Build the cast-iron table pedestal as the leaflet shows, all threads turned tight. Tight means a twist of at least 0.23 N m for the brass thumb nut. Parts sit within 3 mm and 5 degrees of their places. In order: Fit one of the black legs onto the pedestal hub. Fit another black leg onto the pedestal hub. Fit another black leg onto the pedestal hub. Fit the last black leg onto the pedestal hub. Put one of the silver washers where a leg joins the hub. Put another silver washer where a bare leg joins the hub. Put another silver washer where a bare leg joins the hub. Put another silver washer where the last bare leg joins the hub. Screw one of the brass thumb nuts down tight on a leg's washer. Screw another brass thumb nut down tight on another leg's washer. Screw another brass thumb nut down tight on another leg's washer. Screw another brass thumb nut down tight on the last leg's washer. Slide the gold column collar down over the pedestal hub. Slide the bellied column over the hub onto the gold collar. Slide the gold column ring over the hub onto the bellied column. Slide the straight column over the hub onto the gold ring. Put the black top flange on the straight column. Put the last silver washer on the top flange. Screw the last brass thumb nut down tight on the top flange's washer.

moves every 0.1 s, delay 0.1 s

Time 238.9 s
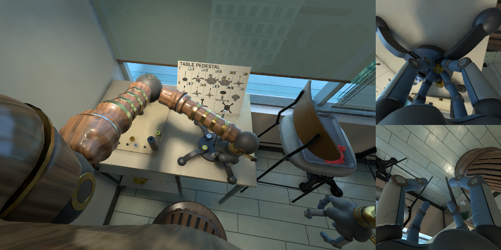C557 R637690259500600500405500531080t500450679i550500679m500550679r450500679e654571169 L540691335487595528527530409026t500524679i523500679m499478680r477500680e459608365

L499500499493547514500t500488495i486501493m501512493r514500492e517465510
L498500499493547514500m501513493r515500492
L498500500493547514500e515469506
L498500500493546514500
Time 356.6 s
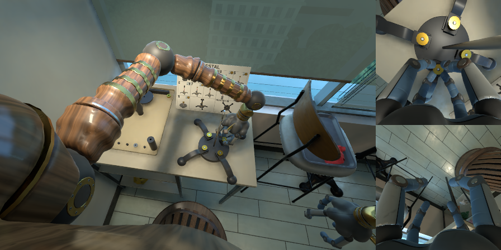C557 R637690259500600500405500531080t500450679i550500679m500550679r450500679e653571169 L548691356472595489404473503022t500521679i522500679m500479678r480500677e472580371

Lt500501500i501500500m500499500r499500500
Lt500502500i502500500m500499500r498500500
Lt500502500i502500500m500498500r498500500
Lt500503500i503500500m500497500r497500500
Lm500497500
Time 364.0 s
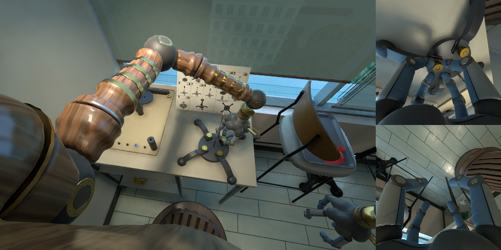C557 R637691259500600500405500531080t500450679i550500679m500550679r450500679e653571169 L548689355472595488508490401034t500527679i527500679m500473678r474500679e474575371

L499499499513455506500e504496499
L498501499513455505500
L497505499513456505500e503499499
L497506498510466504500e505500498
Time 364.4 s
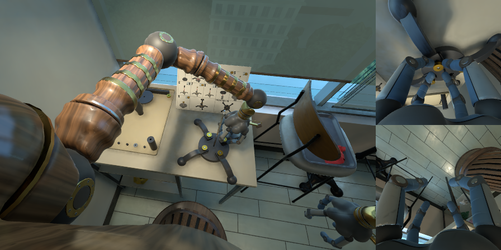C557 R637690259500600500405500531080t500450679i550500679m500550679r450500679e653570169 L548689355472595488570511429034t500527679i527500679m500473678r474500679e475573371

L498502499505484502500
hold
hold
hold
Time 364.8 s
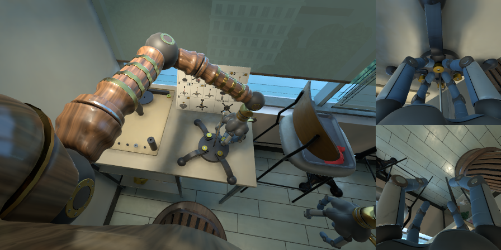C557 R637691259500600500405500531080t500450679i550500679m500550679r450500679e653571169 L547691355472595488587520456034t500527679i527500679m500473678r474500679e475574371

L499500499t500494500i495500500m500504501r505500500
L499502499498503499500
L499501499494518497500t500494500i494500500m500505500r505500500e493519500
L498500499490535495500t500500499i499500499m500506499r502500500
L497500499488543494500t500497498i495501498m500505498r504500498
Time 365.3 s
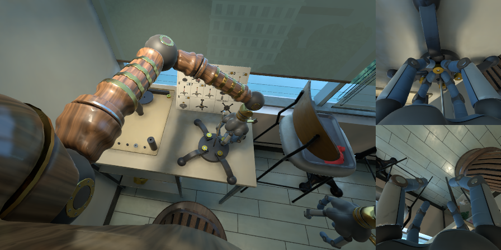C557 R637691259500600500405500531080t500450679i550500679m500550679r450500679e653571169 L548691355473595487582516445026t500522680i524499680m500476680r477500679e474576371

L498499499488544494500t500493496i490501495m500509495r509500495e501505499
L499499499488544495500t500489495i486501493m501511493r513500493
L499499499487544495500i486502493m501511494e502502499
L499499499487544494500
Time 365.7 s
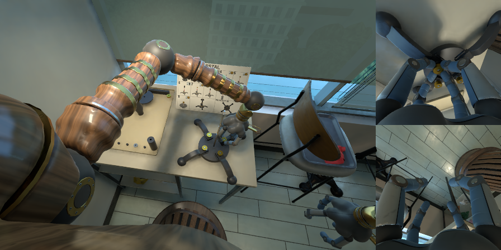C557 R637690259500600500405500531080t500450679i550500679m500550679r450500679e654571168 L547691355473595488530497405022t500521679i522499679m499480678r479500678e472579371

L499498499487543494500m502510495e501503499
L499498498487543495500i487503493r511499494
L499499498487544495500i487504493m503509496e501502499
L498499498487544494500
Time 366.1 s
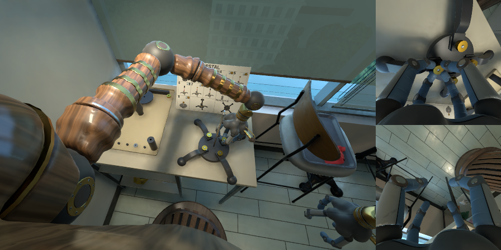C557 R637690259500600500405500531080t500450679i550500679m500550679r450500679e654571168 L548691355473595488464478409022t500521679i522498678m499480677r480501678e472580371

L498499498487544494500e502504499
L498500498487544495500
L498500498487543495500e502502499
L498500498487543495500
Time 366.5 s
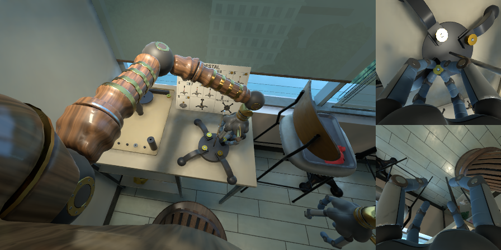C557 R637690259500600500405500531080t500450679i550500679m500550679r450500679e653571168 L548691355473595488415470457022t500521679i522500678m499480677r480501677e471581371

L498501498490532496500
L498501498495514498500
Lt500490494m504509496r509499496
hold
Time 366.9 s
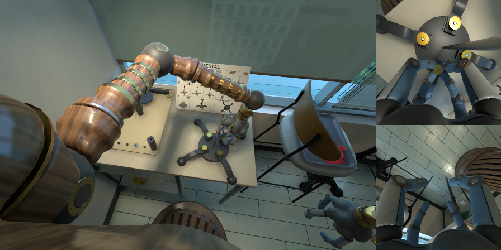C557 R637690259500600500405500531080t500450679i550500679m500550679r450500679e653570168 L548690355473595488404473503022t500521679i522501678m499479678r481501677e471581371

Lt500490495r508499497
Lt500496498i494500497m501504498r504500498
Lt500500501i500499500m499500500r500501500
Lt500501500i501500500m500499500r499500500
Lt500501500i502500500m500498500r499500500
Lt500502500i502500500m500498500r498500500
